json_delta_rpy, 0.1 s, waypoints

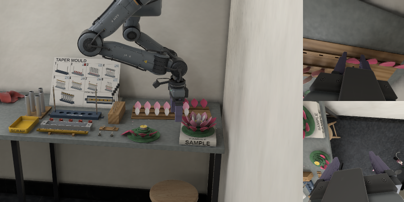R 140 -250 242, 0 0 -100, 0 -100 0, 94. L 262 413 49, 0 -2 -100, 99 -14 0, 41. Base. Camera -158 -1797 898, 11 93 -36, 99 -12 1

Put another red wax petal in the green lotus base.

{"right": {"position": {"x": 0.5, "y": 0.5, "z": -0.2}}, "left": {"position": {"x": -0.2, "y": 0.3, "z": 14.2}, "rotation": {"roll": 0.3, "pitch": 0.0, "yaw": -0.1}, "grip": 0.39}, "base": {"forward": 0.9, "left": 0.2, "turn_left": 0.0}}
